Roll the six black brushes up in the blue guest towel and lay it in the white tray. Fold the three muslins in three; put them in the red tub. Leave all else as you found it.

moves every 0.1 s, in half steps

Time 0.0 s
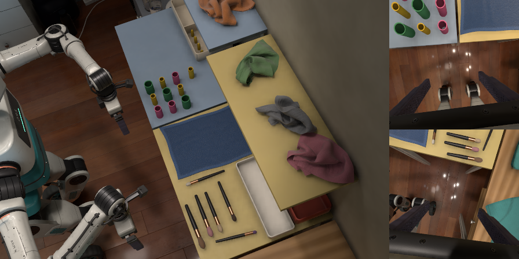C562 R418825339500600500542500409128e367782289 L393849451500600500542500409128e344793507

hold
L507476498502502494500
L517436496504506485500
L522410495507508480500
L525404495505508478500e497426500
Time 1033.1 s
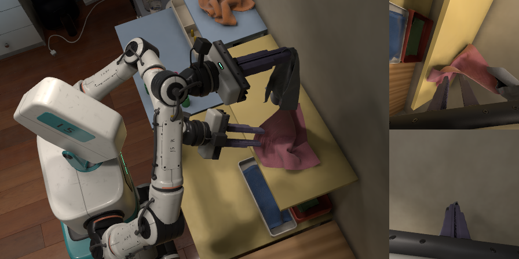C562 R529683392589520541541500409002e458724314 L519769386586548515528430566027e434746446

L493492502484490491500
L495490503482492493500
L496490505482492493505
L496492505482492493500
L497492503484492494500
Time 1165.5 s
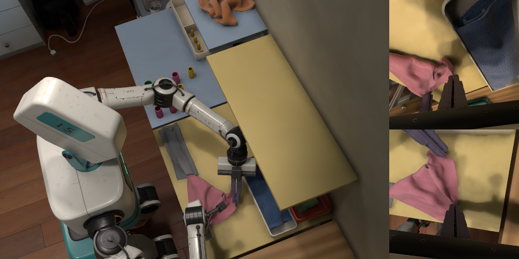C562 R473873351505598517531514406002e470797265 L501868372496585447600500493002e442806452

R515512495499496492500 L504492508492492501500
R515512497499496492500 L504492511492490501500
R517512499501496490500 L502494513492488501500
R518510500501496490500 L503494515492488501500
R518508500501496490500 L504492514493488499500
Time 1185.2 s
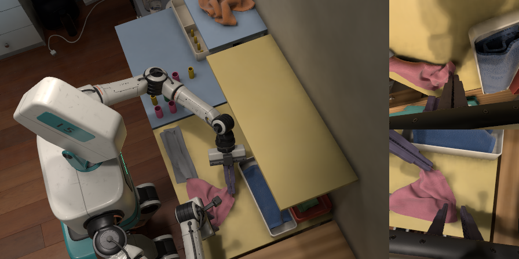C562 R480868351525596513535504406033e473796268 L497869381508577436599500512002e432814469

R490494494496504499500
R490496497497504500500
R491498495497504500500
R494500498
hold
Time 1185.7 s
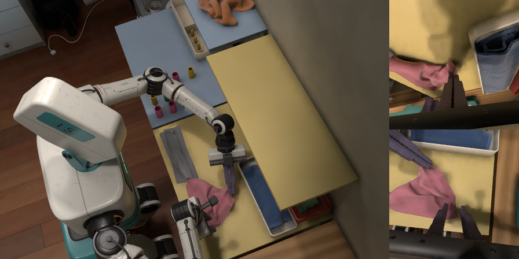C562 R478867351525596510532502405033e474796270 L497869381508577436599500512002e432814469

hold
hold
R497506497500494500500
R494510498499488502500
R490514497500484503500
R490516497499482504500
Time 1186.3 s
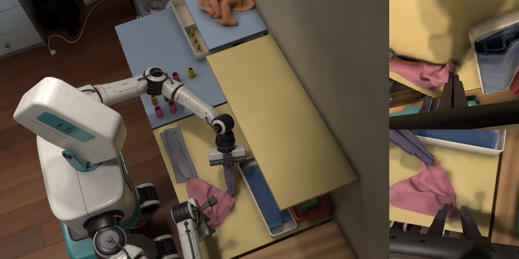C562 R477869350523596512540502408033e473796268 L497869381508577436599500512002e432814469

R488516495497482503500
R490518497499482502500
R494518498500486500500
R496518499500492500500
R496518499500494500500
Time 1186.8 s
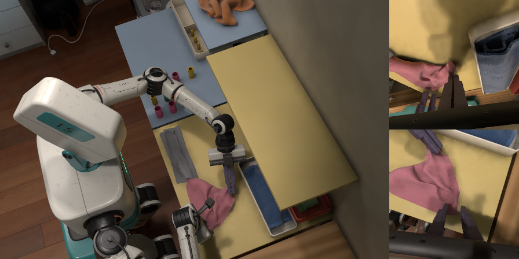C562 R474874349520597514552501415033e471797266 L497869381508577436599500512002e432814469

R497518500
R500516500500498500500
R500514500
R500512500500498500500
R498510499
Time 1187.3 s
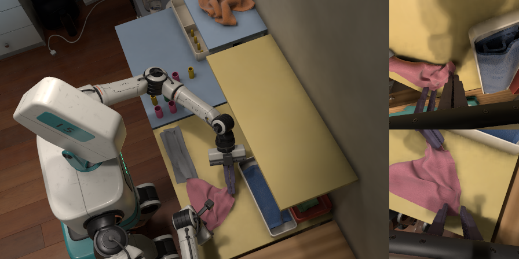C562 R474877349520597515554501416033e471799266 L497869381508577436599500512002e432813469

L501502498
hold
R498510499499500502500
hold
hold
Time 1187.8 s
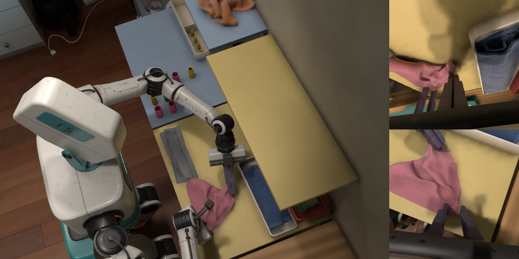C562 R474877349520597515555502416033e470799266 L497869381508577436599500512002e432814469

R498510499499500502497
R497510500499500502493
hold
R497510503498500499489
hold
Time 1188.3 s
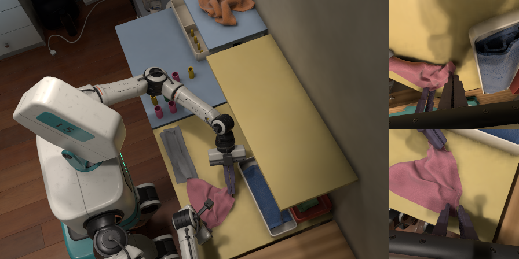C562 R474877350520597515555502416021e471799266 L497869381508577436599500512002e432814469

R498510499497502500494
hold
R498510499497500500496
hold
R498510499499500502497
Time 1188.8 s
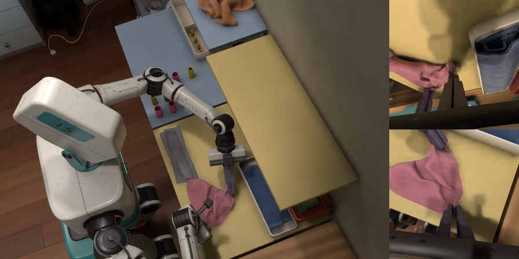C562 R473877351520597515555502416008e471799267 L497869381508577436599500512002e432814469

R497510500
R498510499498502499497
R497510500
R497510500499500502500
R496510502
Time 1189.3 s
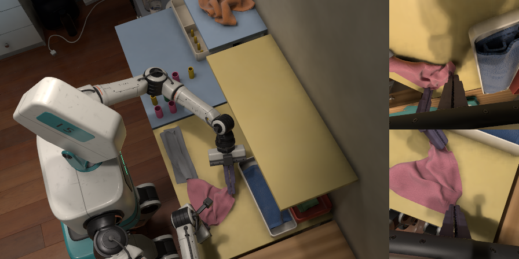C562 R473877351520597515554502416004e472800268 L497869381508577436599500512002e432814469

hold
R496510502
hold
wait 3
R497508500 L499498502
R497504503 L499496504
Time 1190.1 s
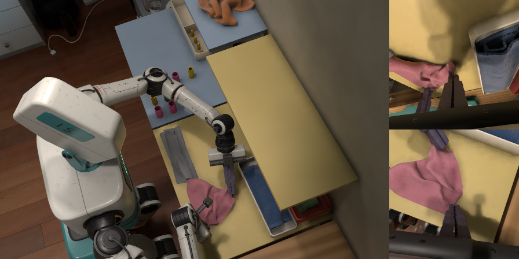C562 R473877351520597515554501416004e472800268 L497869381508577436599500512002e432814469

R496498505500496503500e505492504 L498492506498500499500
R498490506 L496486507498498496500
R499480507502494501500 L495482512498498496500
R499474510502492501500 L494478513498498496500
R498468512502492504500 L491474516497498495500
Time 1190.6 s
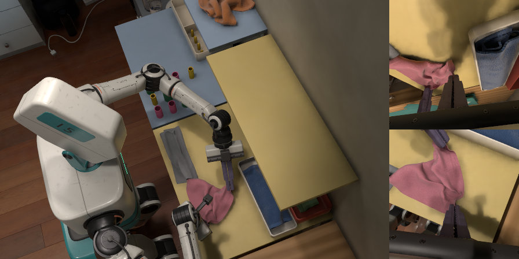C562 R472874353518597516558503418003e473797269 L496866383511576435599498513002e429812473

R498464514502490504500 L490470518496496492500
R500462516502488504500 L489466522496496492500
R499458517502486504500 L488464524496496492500
R499456520502484504500 L485460527496496492500
R499454523500484503500 L484458528496496492500
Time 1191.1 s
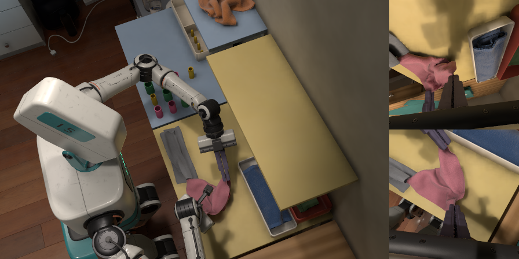C562 R472863357511597519567507426003e475793270 L493856389520572434598490518002e422810483

R498452524500482503500 L484454531498496493500e469478537
R496454526500480503500 L481454534498496493500e466476537
R497454529502480501500 L480452536499496492500e463474537
R498454530502478501500 L480450536499496492500
R498456533502476501500e518474528 L479446537501494493500e479488516
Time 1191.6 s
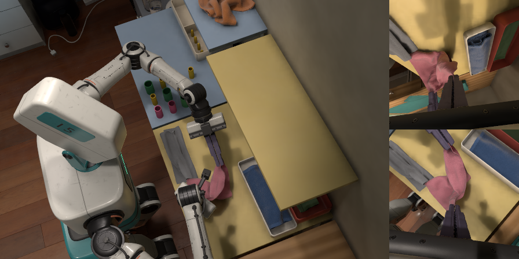C562 R471850365506597522580508440003e479787276 L488843399528570434596482522002e413803493

R499458536501476498500 L478444539502494494500e461474530
R497456537501476498500 L476442540501494493500
R499456538503474500500 L475438542501494493500
R499460538504472498500 L475442542501494496500
R500462540505472497500 L475442542501496496500
